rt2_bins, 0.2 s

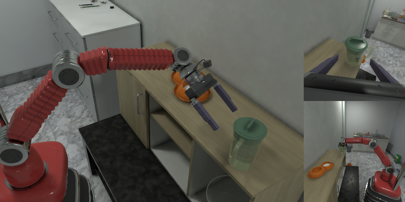R 821 -137 180, 49 -64 -60, -79 -62 2, 128. Camera 412 -854 865, 15 78 -61, 98 -20 -1

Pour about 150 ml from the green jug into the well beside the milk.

0 130 126 127 128 128 128 0
